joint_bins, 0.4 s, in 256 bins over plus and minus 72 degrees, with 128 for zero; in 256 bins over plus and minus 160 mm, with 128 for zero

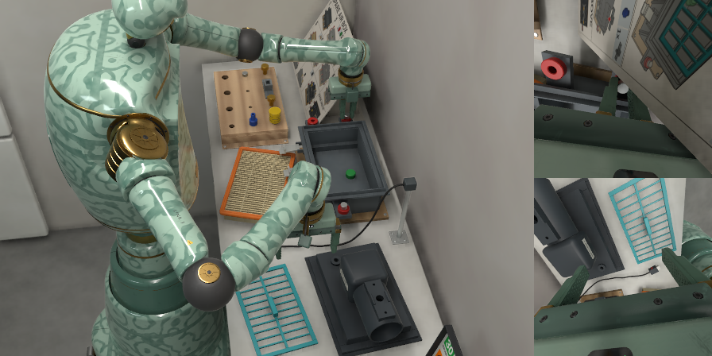R joints 69 67 -66 122 119 -116 -2, 388 -310 220, 1 0 -100, -100 -5 -1, 110. L joints 57 23 -41 63 86 -120 -25, 574 261 107, 0 -1 -100, 100 5 0, 16. Torso joints 363. Base. Camera 245 -1229 1397, 5 70 -72, 100 -7 -1

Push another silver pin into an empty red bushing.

128 128 128 128 128 128 128 255 128 129 128 130 130 126 130 1 128 128 128 128
